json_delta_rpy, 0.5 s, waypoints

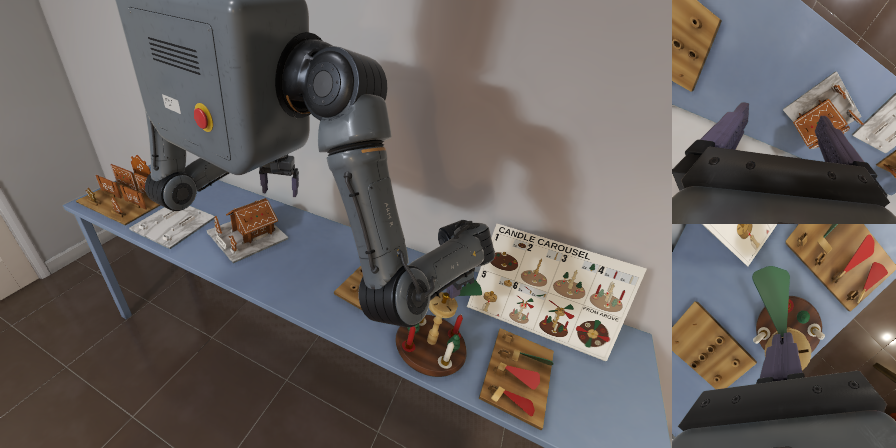R 346 -423 1012, 20 -10 -97, -48 -88 -1, 3. L 310 205 1096, 0 0 -100, -48 88 0, 94. Base. Camera -428 -594 1755, 64 49 -59, 62 -78 4

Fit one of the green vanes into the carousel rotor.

{"right": {"position": {"x": 2.2, "y": 13.7, "z": 0.0}, "rotation": {"roll": 0.2, "pitch": 0.2, "yaw": 36.9}, "grip": 0.17}, "left": {"position": {"x": 0.0, "y": 0.1, "z": -0.2}}}
